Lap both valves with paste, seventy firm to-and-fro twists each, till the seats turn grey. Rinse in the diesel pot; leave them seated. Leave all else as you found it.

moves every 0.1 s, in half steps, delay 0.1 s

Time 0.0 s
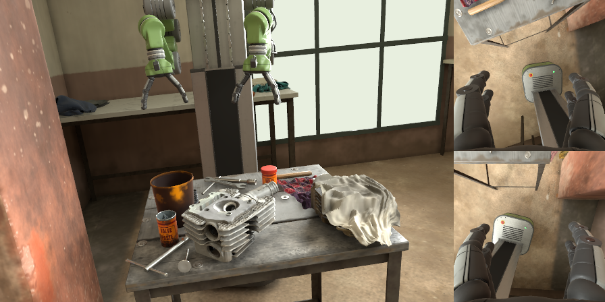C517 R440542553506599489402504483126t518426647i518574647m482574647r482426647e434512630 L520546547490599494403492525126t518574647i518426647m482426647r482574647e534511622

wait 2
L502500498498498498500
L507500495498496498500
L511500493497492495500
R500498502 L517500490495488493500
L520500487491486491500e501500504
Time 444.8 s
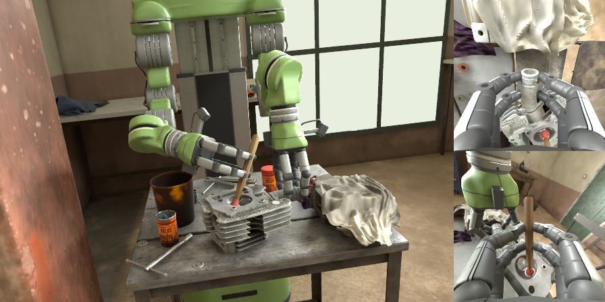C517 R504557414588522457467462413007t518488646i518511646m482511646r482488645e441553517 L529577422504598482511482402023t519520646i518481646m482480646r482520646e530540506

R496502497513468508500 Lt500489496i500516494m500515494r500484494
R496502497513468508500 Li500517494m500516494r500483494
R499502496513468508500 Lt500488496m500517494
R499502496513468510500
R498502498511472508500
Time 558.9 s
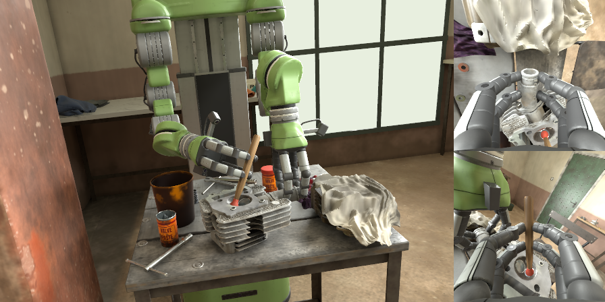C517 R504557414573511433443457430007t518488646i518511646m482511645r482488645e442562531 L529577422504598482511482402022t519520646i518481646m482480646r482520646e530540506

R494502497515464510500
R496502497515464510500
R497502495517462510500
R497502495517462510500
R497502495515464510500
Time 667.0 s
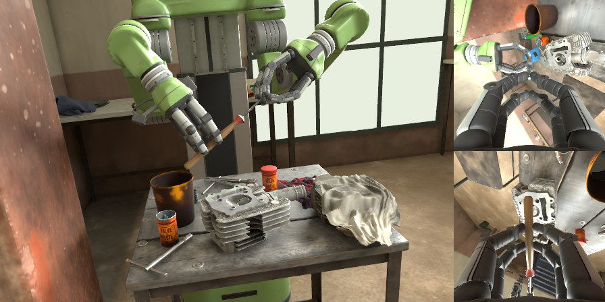C517 R487545417554582481476536590007t518488646i518511646m482511645r482488645e444535493 L518525427424553463560580492000t519507646i518492646m482495646r482506645e548523519

R502498502499502508500
R500498502499502508500
R500498502497502508500
R501498504497504508500
R501498504497504508500
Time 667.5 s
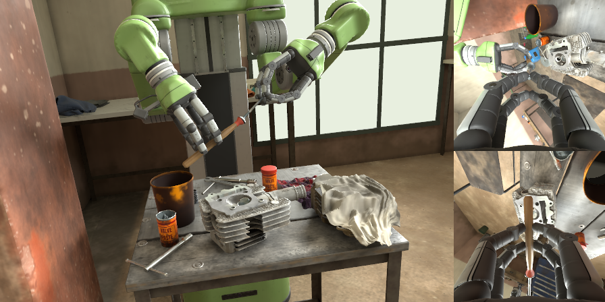C517 R487545417549585479475536590007t518488646i518511646m482511645r482488645e446535493 L518525427424553463560580492000t519507646i518492646m482495646r482506645e548523519

R500496502497502508500
R500496502499502508500
hold
hold
R490504499 L466510510502506486500
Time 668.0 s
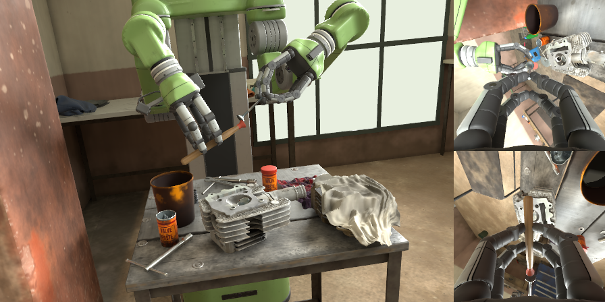C517 R487545417543587477475536590007t518488646i518511646m482511645r482488645e448534494 L518525427424553463560580492000t519507646i518492646m482495646r482506645e548523519

R479510493 L433522515506512473500
R465506491 L404532519509516461500
R449500491 L392534522510520453500t500491496
R435492491 L394532524509522451500
R421484489 L398528522509522451500r500485493
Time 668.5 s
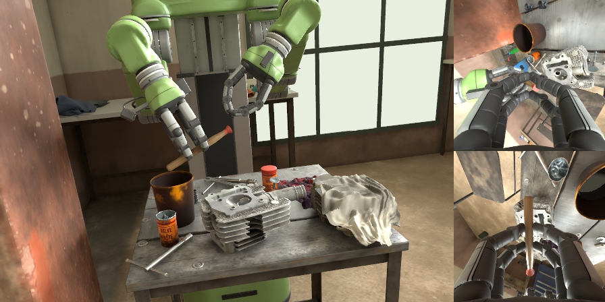C517 R478546414543587477475536590007t518488646i518511646m482511646r482488645e444535493 L497533432440577477580558487000t519505646i518495645m482495646r482506645e536520517

R409476489 L404524521511520451500
R400472490 L408520520510520453500i500514493
R394470490e471484492 L413518518510520455500m500515493e412460468
R394468490e471488488 L415514517508518455500t500496498i500505498m500506497r500494497e410462467
R395468488e470486486 L421514513508518457500t500499499i500502500m500503499r500498499e409460469
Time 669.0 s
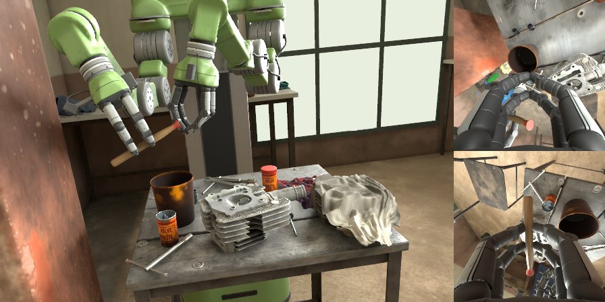C517 R452540411543587476475537590007t518488646i518511646m482511646r482488645e432529490 L473541437477597494594520474000t519505646i518495645m482495646r482506646e514509509

R397466488 L432514513507516463500i500501499m500502499
R410472492 L460520511503510478500i500502499e450492485
R432476497 L487524506499504492500t500498499
R466486499 L502518502
hold
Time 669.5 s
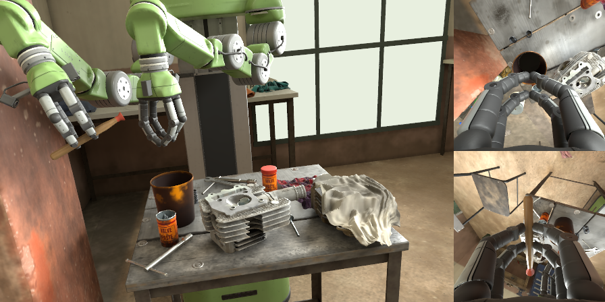C517 R427533407544587477475536590007t518488646i518511646m482511646r482488645e418520486 L461546439501600500594499465000t519506646i518493646m482494646r482507646e497504504

hold
hold
L501498504
hold
R503496505
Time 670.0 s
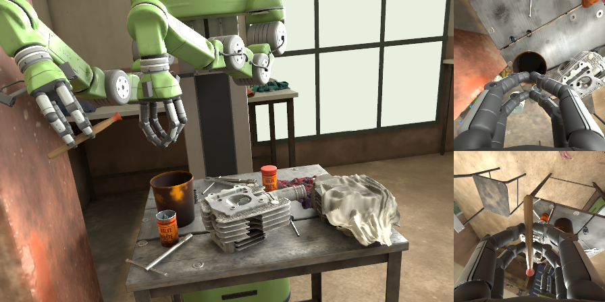C517 R427533407543587477475536590007t518488646i518511646m482511646r482488645e417519486 L461547438500600499594500465000t519506646i518493646m482494646r482507646e497504504

R505496505
hold
Li500503499
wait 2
L519502497503480505500t500504502i500497502m500498501r500503501
L536508489507458509500t500525507i500472507m500472507r500528507e525500483
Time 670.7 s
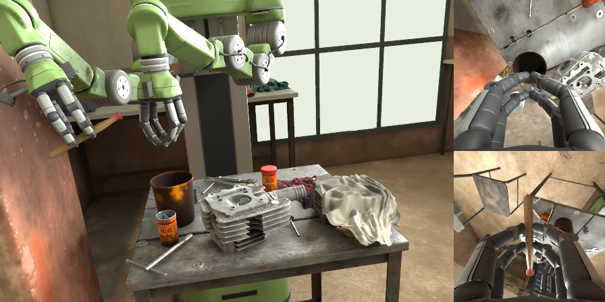C517 R428533407543587477475536590007t518488646i518511646m482511646r482488645e417519486 L461547438500600499594500465000t519506646i518493646m482494646r482507646e497504504

L549512482511440512500t500552505i500448504m500447504r500555504e535504481
L555514479512430514500t500559499i500438498m500437498r500563498e541510481
L558514478512426516500t500543494m500454494r500545494e547514484
Re498498498 L558514478512424514500t500522494m500476494r500522494e547522484
L557514480512424514500e546524488
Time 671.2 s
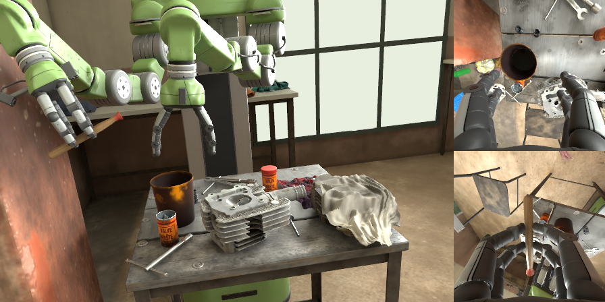C517 R428533407543587477475536590007t518488646i518511646m482511646r482488645e417519486 L473550433487599506597511521116t519566649i518435649m482434649r482567649e508506500

L557514480510426514500e547518496
L557514480510426514500e546516502
L559514482512424516500
R501498504 L557516482512424516500
L557514480512426514500
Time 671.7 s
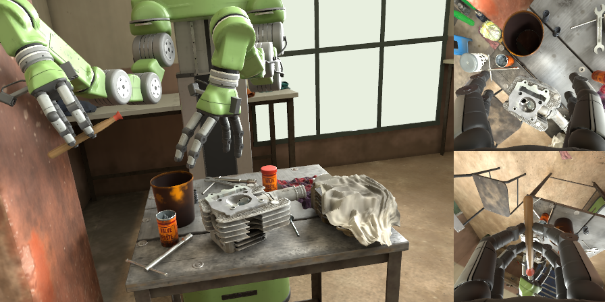C517 R428533407543587477475536590007t518488646i518511646m482511646r482488645e417519486 L488554427471596502557516581126t519574647i518426646m482426647r482574646e521511500

L557514480512426514500
L557516482512426514500
L555516481510424514500
L553514481510428514500
L549512484508436513500
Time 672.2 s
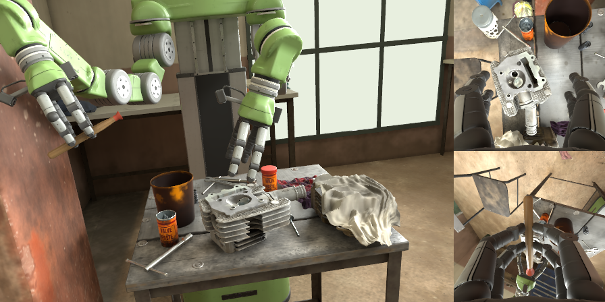C517 R428533407543587477475536590007t518488646i518511646m482511646r482488645e417519486 L503559420462592488488508599126t519574647i518426646m482426647r482574646e531516504

Rt501525486r500535478 L538508487507450509500
L521504495503472505500
L508500499502490502500
L502500502
hold
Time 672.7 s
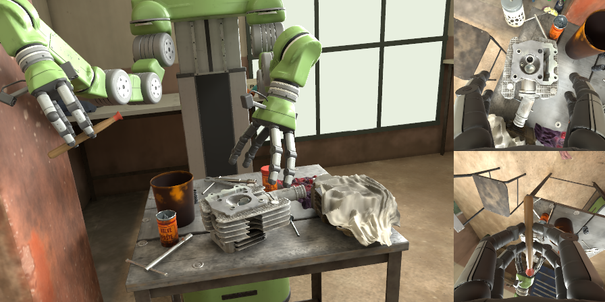C517 R428533407543587477475536590007t519488646i518511646m482511646r482488645e417519486 L511561417462590478451500587126t519574647i518426646m482426647r482574646e535518507

hold
hold
L501498504
L503498505
hold
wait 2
